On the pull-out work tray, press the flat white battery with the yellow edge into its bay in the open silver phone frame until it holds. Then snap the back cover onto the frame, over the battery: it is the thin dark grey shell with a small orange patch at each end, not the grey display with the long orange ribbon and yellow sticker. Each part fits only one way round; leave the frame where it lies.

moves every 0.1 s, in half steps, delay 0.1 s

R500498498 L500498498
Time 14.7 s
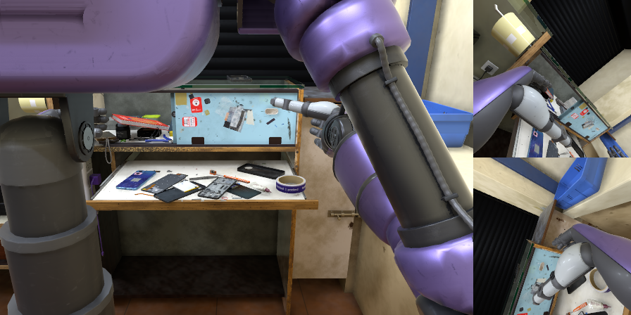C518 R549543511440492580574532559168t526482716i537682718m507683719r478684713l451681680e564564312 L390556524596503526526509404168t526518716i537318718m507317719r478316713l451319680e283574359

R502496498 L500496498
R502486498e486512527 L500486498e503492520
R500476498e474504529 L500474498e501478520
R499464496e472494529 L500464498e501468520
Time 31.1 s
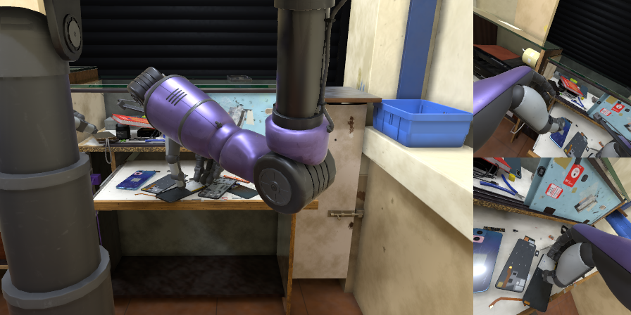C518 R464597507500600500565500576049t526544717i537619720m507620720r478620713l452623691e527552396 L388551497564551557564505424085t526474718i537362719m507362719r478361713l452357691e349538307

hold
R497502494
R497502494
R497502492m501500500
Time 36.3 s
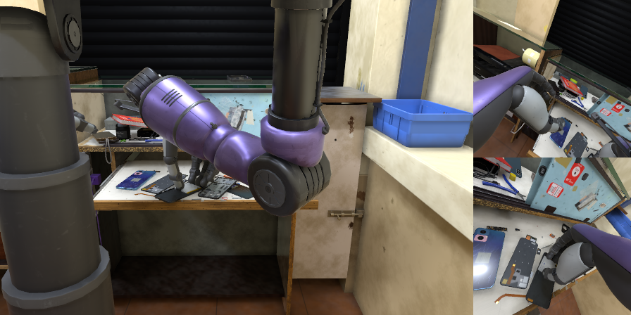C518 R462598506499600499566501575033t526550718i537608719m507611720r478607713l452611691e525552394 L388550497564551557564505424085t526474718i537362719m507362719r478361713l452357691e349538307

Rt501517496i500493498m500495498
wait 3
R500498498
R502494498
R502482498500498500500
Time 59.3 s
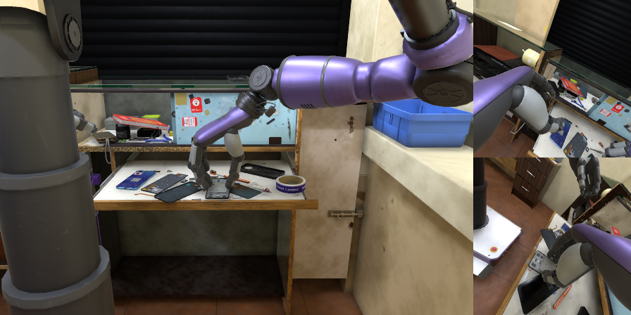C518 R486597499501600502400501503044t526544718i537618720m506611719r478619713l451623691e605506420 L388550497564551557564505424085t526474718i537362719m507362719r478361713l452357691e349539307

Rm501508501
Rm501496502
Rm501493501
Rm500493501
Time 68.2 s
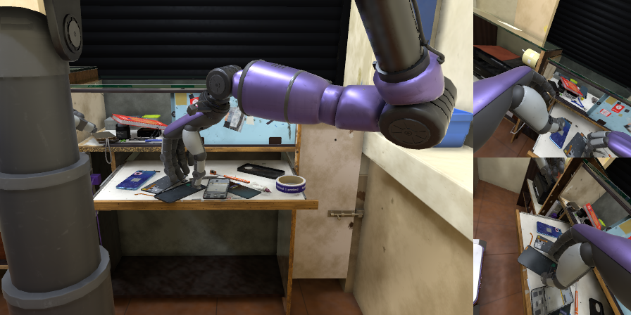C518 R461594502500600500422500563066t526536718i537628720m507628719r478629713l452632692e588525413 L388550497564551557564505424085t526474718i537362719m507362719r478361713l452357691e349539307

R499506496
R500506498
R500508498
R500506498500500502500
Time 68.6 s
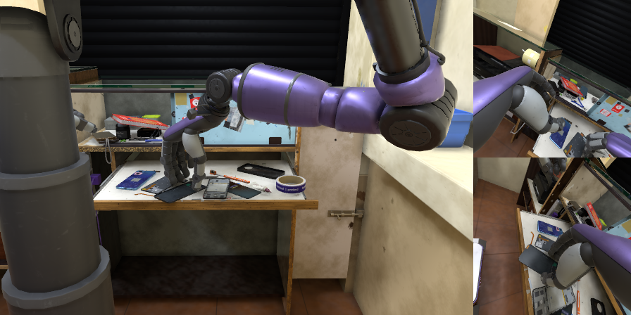C518 R461597501500600500422500563066t526536718i537628720m507628719r478629713l452632692e588526411 L388550497564551557564505424085t526474718i537362719m507362719r478361713l452357691e349539307

R500504498
R502504498
R500506498
R500506498
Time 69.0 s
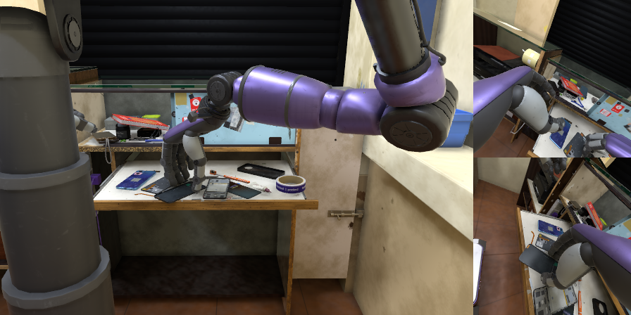C518 R461598501499600500422499563066t526536718i537628720m507628719r478629713l452632692e588526411 L388550497564551557564505424085t526474718i537362719m507362719r478361713l452357691e349539307

R500504498
R500498498 L500498498
hold
hold
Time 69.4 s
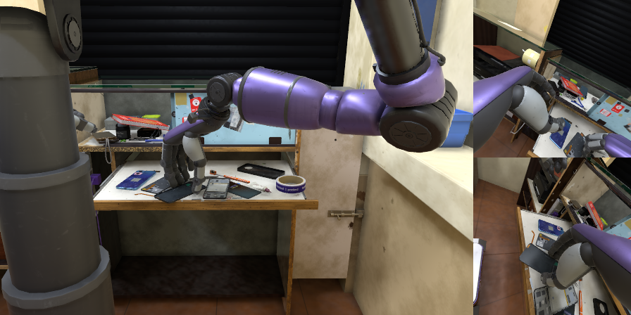C518 R461598501500600500422500563066t526536718i537628720m507628719r478629713l452632692e588526411 L388550497564551557564505424085t526474718i537362719m507362719r478361713l452357691e349539307

hold
hold
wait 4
R502498498t500509500i500491500m500492500r500491500l500494500
Rt500512500i500488500m500488500r500488500l500490500
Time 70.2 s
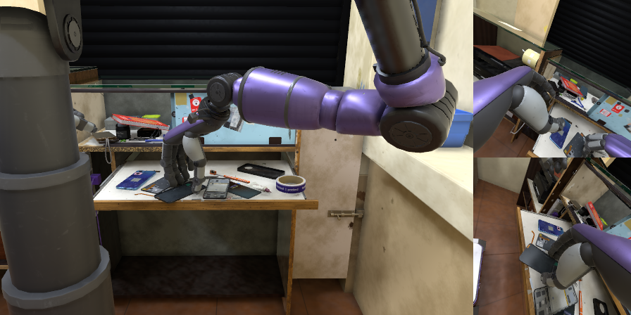C518 R461598501499600501422499563066t526536718i537628720m507628719r478629713l452632692e588526411 L388550497564551557564505424085t526474718i537362719m507362719r478361713l452357691e349539307

Rt501500500i500498500m500488500r500489500l500490500
R499500496t501504499i500499499m500501499r500497500l500496499
Rt501509498i500498499m500501499
Rt501517496i500492498m500501498
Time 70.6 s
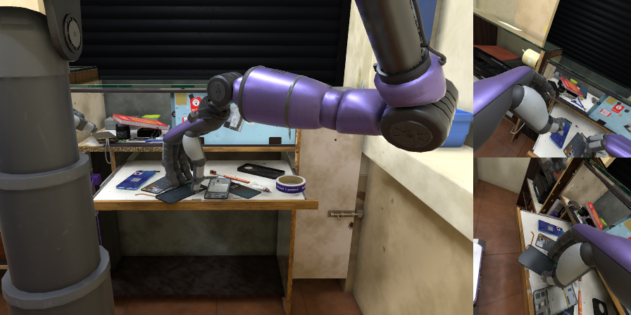C518 R461598501499600501422499563053t527541718i537621719m507619719r478617713l452622691e588526411 L388550497564551557564505424085t526474718i537362719m507362719r478361713l452357691e349539307

Ri500494499m500498499
hold
hold
Rt501511498
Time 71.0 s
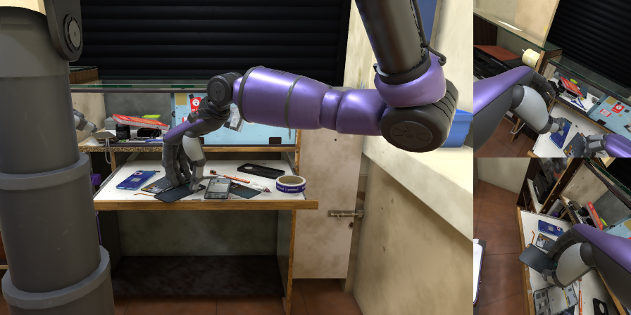C518 R461598501499600500422499563049t526546716i537620719m507624719r478618713l452622691e588526411 L388550497564551557564505424085t526474718i537362719m507362719r478361713l452357691e349539307

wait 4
R500496498
R500492498
R500484500
R502474500500500502500
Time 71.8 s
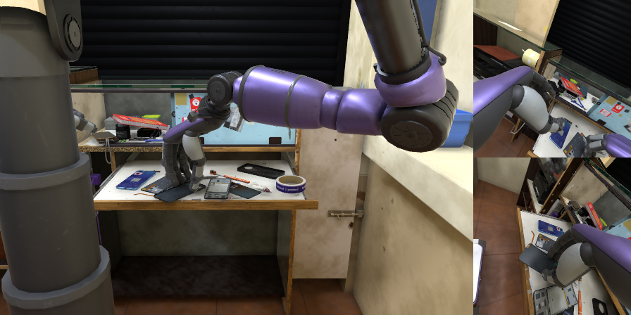C518 R461597501499600500422499563049t526546717i537620719m507624719r478618713l452622691e588526411 L388550497564551557564505424085t526474718i537362719m507362719r478361713l452357691e349539307

R504458499497504507500
R506444499492506514500
R510438500490510522500
R513440502486514527500
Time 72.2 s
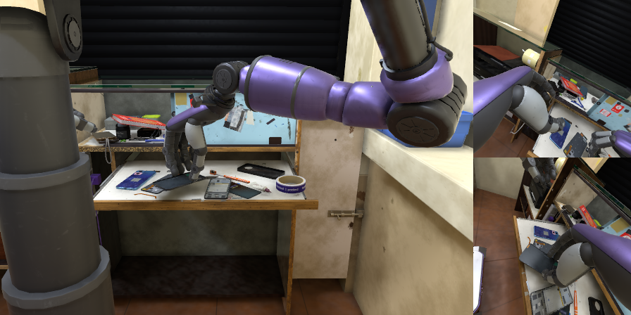C518 R461587501492600497424495565049t526547717i537620719m507624719r478618713l452622691e591524411 L388550497564551557564505424085t526474718i537362719m507362719r478361713l452357691e349539307

R514450502485514531500
R514460502485514531500
R514468502485516531500
R514470500485516531500 L502498498
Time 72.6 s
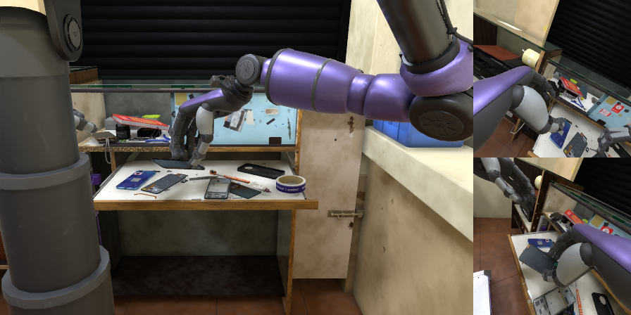C518 R463576502469594489434487574049t526547717i537620719m507624719r478618713l452622691e599520405 L388550497564551557564505424085t526474718i537362719m507362719r478361713l452357691e349539308

R514474500485514531500 L508496499501506496500e464520537
R514476500485516529500 L518496501503512491500e421526550
R510480500485516529500 L527496504504520487500
R512482498485514531500 L536494506505526483500
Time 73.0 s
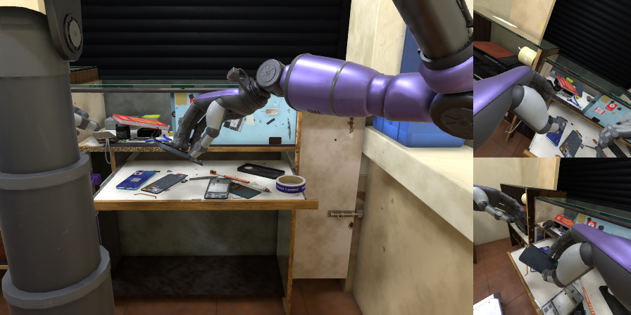C518 R464570502446583483446482582049t526547717i537620719m507624719r478618713l452622691e605517397 L392549498570547554560503420086t527474718i537362719m507362719r478361713l452357691e341540310

R514484498485516531500 L540492507505528479500
R514486500483516529500 L544492507505528479500
R512488498483516529500 L546492506505528481500
R510486498485514531500 L550492508505528481500
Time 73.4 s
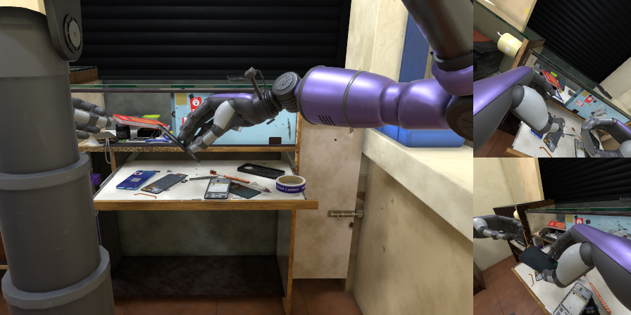C518 R466565502427566482460481590049t526547717i537620719m507624719r478618713l452622691e607517389 L403547499586533539541499409086t527474718i537362719m507362719r478361713l452357691e312542323

R510490496485514531500 L558492506505526481500
R508492497485514531500 L562494506503526481500
R507494495485514529500 L566494507503526483500e432492637
R505494495484512527500 L566494507504524485500e456494633
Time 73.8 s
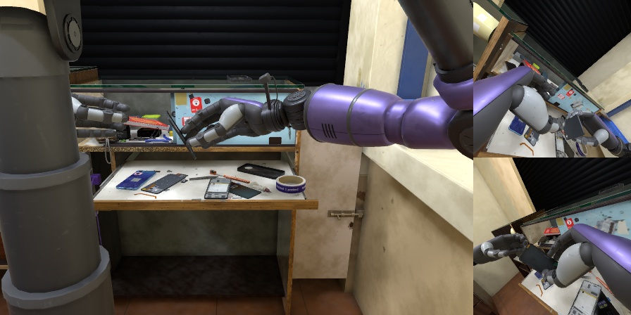C518 R467560502411543485476484596049t526547717i537620719m507624719r478618713l452622691e601524375 L420544500597515518519499402086t527474718i537362719m507362719r478361713l452357691e285540353

R505492495486512527500 L572496506502520487500
R505494495486512527500 L578498505501516492500e494498623
R505496495487512529500 L580498505501514494500e513502609
R505494495487512531500 L574498504501510496500e531508586
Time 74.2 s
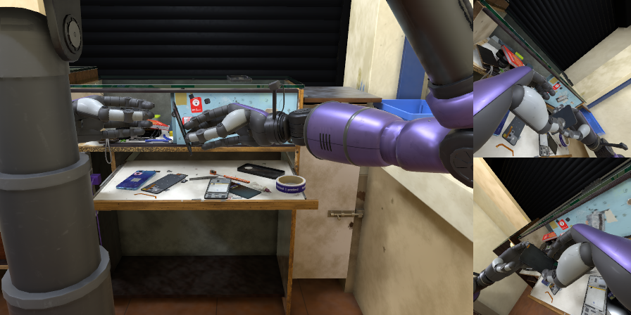C518 R468558502404526490487489599049t526547717i537620719m507624719r478618713l452622691e595530367 L435543501600506506506500400086t527474718i537362719m507362719r478361713l452357691e280538372

R505494493487512529500 L563498501500508498500e540514558
R503496493488510524500 L552498497e550522530
R501496496489508520500 L540498495e550524510
R499498496492506515500 L528500499e546524498
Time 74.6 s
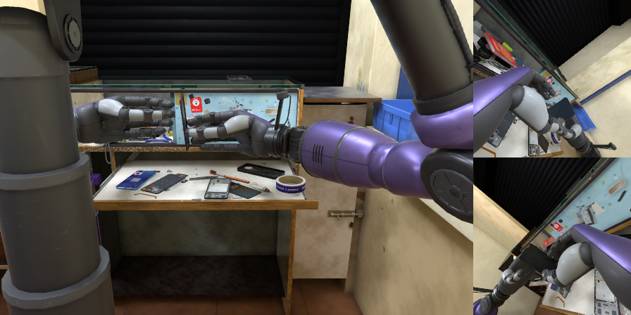C518 R469555502400505498498498600049t526547717i537620719m507624719r478618713l452622691e582537355 L449543501600503501501500400086t527474718i537362719m507362719r478361713l452357691e287541385

R499498496497504509500 L518500499500500502500e533516504
Le520508511
Le509500515
R500498498498498500500 Le505498515
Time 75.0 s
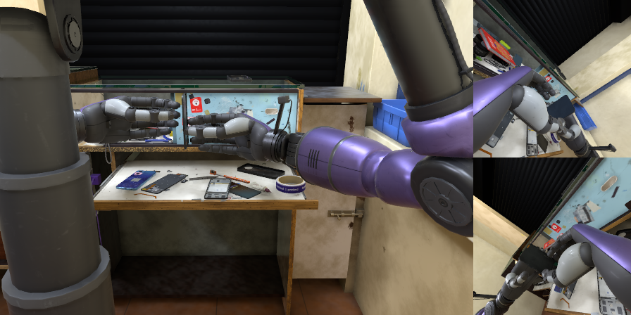C518 R469555502400501500500499600049t526547717i537620719m507624719r478618713l452622691e579539353 L451543502600503500500500400086t527474718i537362719m507362719r478361713l452357691e291543383

Le503498520
R502500498500500500500 Le502498522
L502496498e500498524
Le498496527
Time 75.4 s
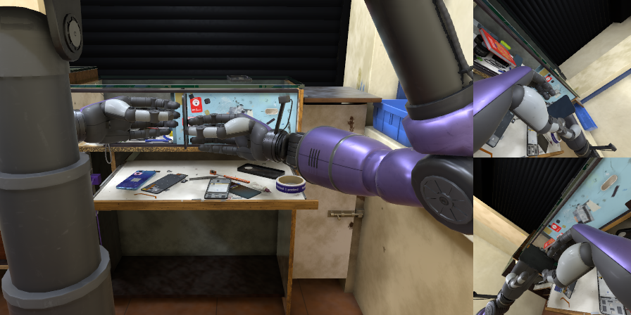C518 R470555502400500499499500600049t526547717i537620719m507624719r478618713l452622691e580538354 L451543502600504501501500400086t527474718i537362719m507362719r478361713l452357691e292543382

hold
R500498498 L502498498t500498500i500502500m500502500r500503500l500503500
L518498497498498502500t500489500i500510500m500511500r500511500l500511500e536516500
L536496496499496504500t500488500i500512500m500512500r500512500l500512500e580534470
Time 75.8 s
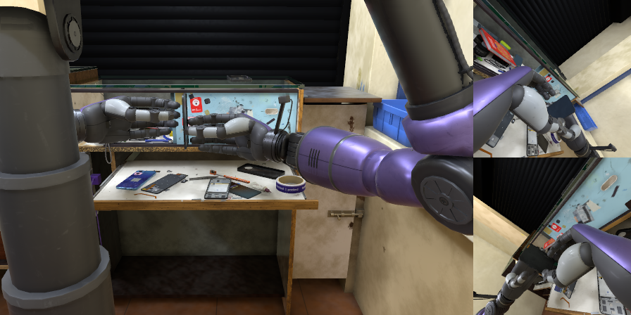C518 R469555502400501499499500600049t526547717i537620719m507624719r478618713l452622691e580538354 L452543502600504501501500400079t527471718i537365719m507365719r478365713l452361691e294545381

L535498494499496504500t500489500i500511500m500512500r500512500l500512500e577532475
L522500496t500491500i500511500m500512500r500512500l500512500e548518494
L506502499t499491500i500511500m500512500r500512500l500512500
L502498498t500490500i500510500m500499500r500506500l500505500
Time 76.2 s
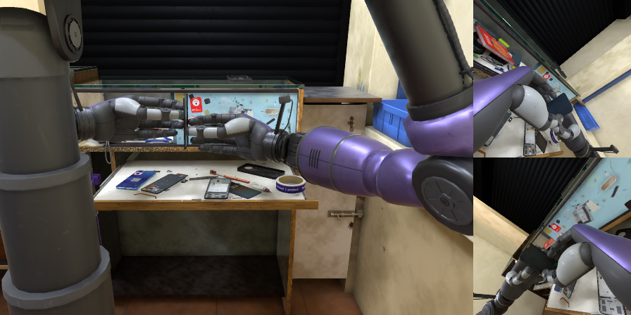C518 R470555502400501499499500600049t526546717i537619719m507624719r478618713l452622691e580538354 L458543502600506502503499400055t527459718i537379719m507378720r478379713l452376691e305549375

Lt500497500i500504500m500497499r500504500l500504500
Li500499500m500504499r500503500l500503500
Lt500493498i500502499m500507499
Lt501487497i500505499m500509499
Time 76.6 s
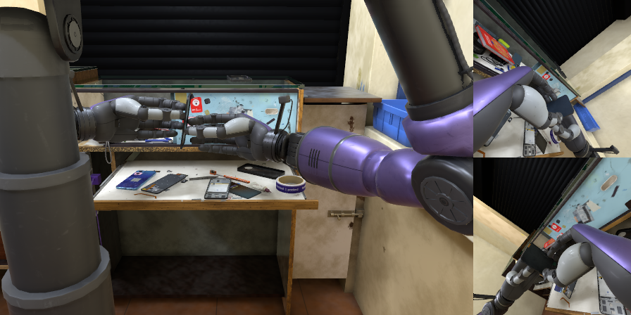C518 R469555502400500499499500600040t527553715i537618719m507621718r478618713l452622691e580538354 L458543502600506503503499400049t527457718i537384719m507378720r478386713l452382691e306549374

Lt501483496i500506498m500507498
hold
hold
hold
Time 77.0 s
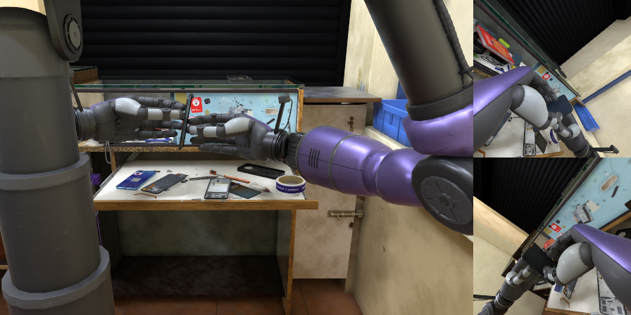C518 R470555502400501499499500600035t528557715i537617719m507620718r478618713l452622691e580538354 L458543502600506503503499400044t527454717i537390717m506378721r478387713l452383691e306549374

hold
R500498498
hold
L500498498
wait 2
